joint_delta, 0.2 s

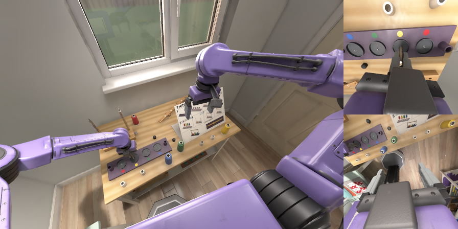R joints 157 56 44 122 -22 -105 84, 390 -230 429, 0 0 -100, 0 -100 0, 94. L joints 96 29 51 99 -73 -63 -99, 463 123 88, 0 0 -100, 9 100 0, 11. Torso joints 828. Base. Camera 124 -24 781, 62 -21 -76, -31 -95 0

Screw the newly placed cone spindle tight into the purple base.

R498501499501497502499500 L470516534496484472147489 T501 B500500500
